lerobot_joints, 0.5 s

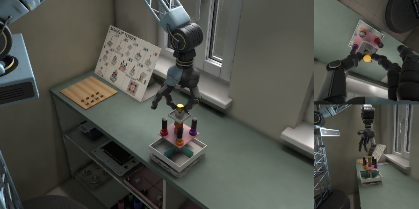R joints -23 59 -55 109 65 52 156, 650 -179 281, -2 2 -100, -73 68 3, 24, tips 0 -24 175, 30 94 176, 0 23 178, -30 94 176. Torso joints 711. Base. Camera 165 -1034 1009, 33 73 -59, 91 -41 0
{"j1.pos": -23.1, "j2.pos": 59.1, "j3.pos": -55.1, "j4.pos": 109.4, "j5.pos": 64.6, "j6.pos": 52.2, "j7.pos": 155.8, "grip.pos": 16, "thumb_x.pos": 0.0, "thumb_y.pos": -23.7, "thumb_z.pos": 175.2, "index_x.pos": 30.3, "index_y.pos": 94.1, "index_z.pos": 176.0, "middle_x.pos": 0.0, "middle_y.pos": 23.3, "middle_z.pos": 178.4, "ring_x.pos": -30.3, "ring_y.pos": 94.5, "ring_z.pos": 176.3, "t1.pos": 710.7, "forward.pos": 0.0, "left.pos": 0.0, "turn_left.pos": 0.0}

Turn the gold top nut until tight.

{"j1.pos": -23.5, "j2.pos": 59.6, "j3.pos": -55.9, "j4.pos": 109.5, "j5.pos": 65.4, "j6.pos": 53.0, "j7.pos": 162.5, "grip.pos": 24, "thumb_x.pos": 0.0, "thumb_y.pos": -32.2, "thumb_z.pos": 175.3, "index_x.pos": 30.3, "index_y.pos": 104.2, "index_z.pos": 170.9, "middle_x.pos": 0.0, "middle_y.pos": 30.5, "middle_z.pos": 177.7, "ring_x.pos": -30.3, "ring_y.pos": 104.5, "ring_z.pos": 171.3, "t1.pos": 710.8, "forward.pos": 0.0, "left.pos": 0.0, "turn_left.pos": 0.0}
